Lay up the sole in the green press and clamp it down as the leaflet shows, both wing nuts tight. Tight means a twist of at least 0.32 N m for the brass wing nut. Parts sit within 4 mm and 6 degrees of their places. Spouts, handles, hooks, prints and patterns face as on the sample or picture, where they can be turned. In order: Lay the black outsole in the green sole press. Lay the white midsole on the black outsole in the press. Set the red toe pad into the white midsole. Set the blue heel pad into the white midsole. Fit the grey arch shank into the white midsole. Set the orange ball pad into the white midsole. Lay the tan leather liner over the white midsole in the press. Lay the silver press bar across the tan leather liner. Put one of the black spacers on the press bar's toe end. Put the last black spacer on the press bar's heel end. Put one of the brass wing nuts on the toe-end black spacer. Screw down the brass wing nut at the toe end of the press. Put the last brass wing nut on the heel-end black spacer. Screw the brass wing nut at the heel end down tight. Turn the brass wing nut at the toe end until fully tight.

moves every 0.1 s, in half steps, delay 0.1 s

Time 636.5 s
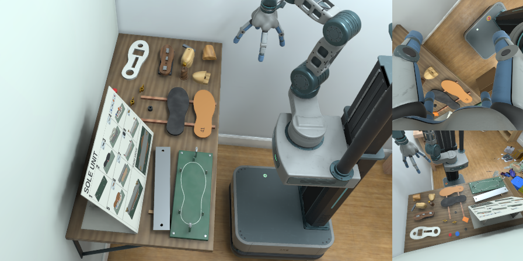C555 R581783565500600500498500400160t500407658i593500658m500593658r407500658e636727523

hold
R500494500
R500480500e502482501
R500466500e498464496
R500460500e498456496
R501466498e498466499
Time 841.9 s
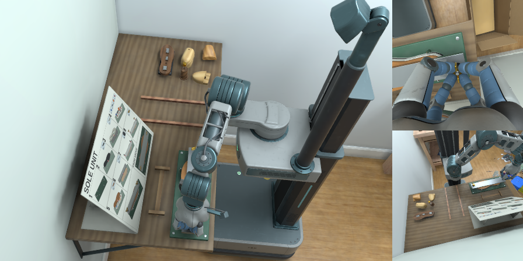C555 R516823386500600500408500462012t500484656i515500656m500514656r485500657e537737451

R503496500498562499500i476499485m499474483r528499481
R503496500498562499500i476499485m499474483r528499481
R503496500500562500500i476498485m499474483r528499481
R503496500500562500500i476498485m499474483r528499481
R503496500500562500500i476498485m499474483r528498481
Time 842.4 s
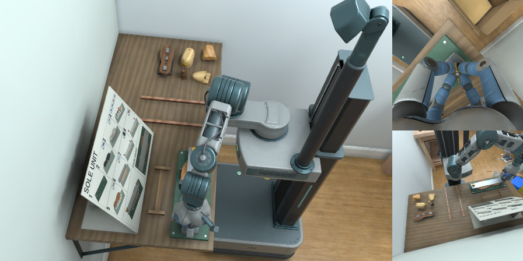C555 R516823386500600500401500512012t500484656i515500656m500514656r485500657e537736451

R503496500500562500500i476498485m499473482r528498481
R503496500500564500500i476498485m499474482r528498481
R503496500497564500500i476498485m498473482r528498481
R503496500497562500500i476498485m498474483r528498481
R503496500500562500500i476498485m498474483r528498481
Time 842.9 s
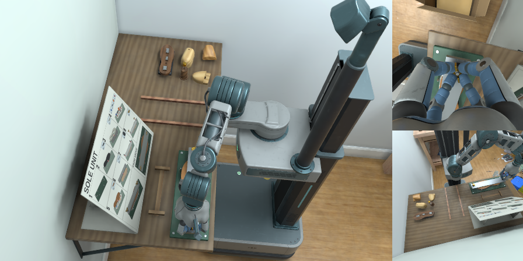C555 R516823386500600500422500563012t500484656i515500656m500514656r485500657e537735451

R502496497500564500500i476498485m498474483r528498481e500506500
R501496498500564500500i476498485m498473483r528498481
R501496498500564500500i476498485m498473482r528498480
R501496498500562500500i476498485m498473482r528498480
R500500500500488500500t500518490i475500483r527500482
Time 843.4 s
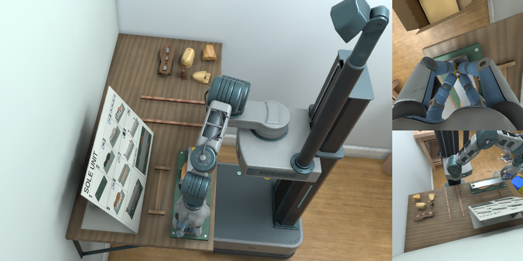C555 R516823386500600501466500594014t500483656i515500656m500516657r485500656e536736451

hold
hold
hold
hold
R500500500500500500500t500511494i483500490m500481489r518500489
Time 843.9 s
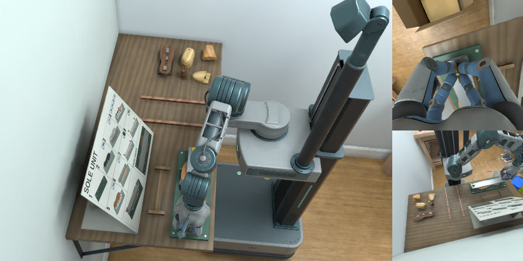C555 R516823386500600501458500591012t500484656i515500656m500516657r485500656e536736451

R500500500500494500500t500503499i496500498m500495498r504500498
R500500500500492500500t500498500i502500500m500502500r499500500
R500500500500494500500t500496500i503500500m500504500r497500500
R500500500500496500500t500493500i507500500m500508500r492500500
Rt500491501i509500500m500509500r490500500
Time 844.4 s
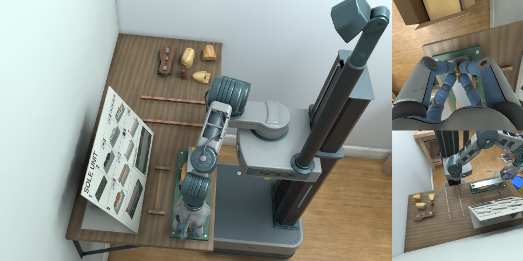C555 R516823386500600501452499588016t500482656i517500656m500518657r483500657e536736451

Rt500491501i507500501m500509500
Rt500497501m500504500r496500500
Rr499500501
hold
hold
R502486501t500498500i502500500m500501500r499500500
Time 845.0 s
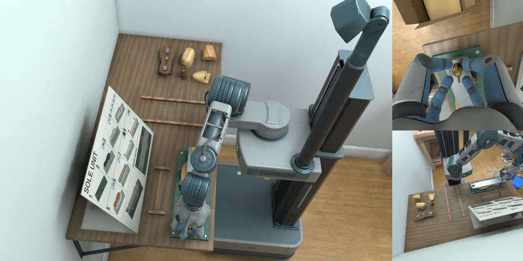C555 R516823386500600501452499588034t500474657i525500657m500527657r474500657e536736451

R500472503500498500500
R500456510500486500500
R501446523500470500500r499500500
R504452542498444499500
R505466558498420499500
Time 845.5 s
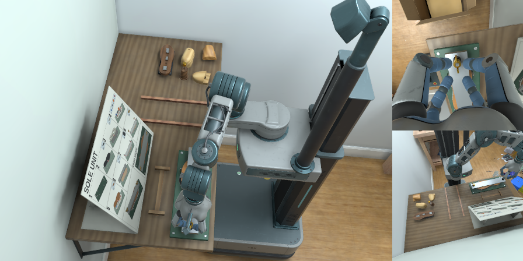C555 R516815388500600501443500582037t500472657i527500657m500528657r473500658e537732454

R503474567500406500500
R504474570502402501500m500501500r501500499
R505474571502400501500t500505498i492500497m500493498r509500497
R505478571501398498500t500502500i499500500m500498500r501500500
R505482571501398498500t500506497i490500496m500490496r510500496
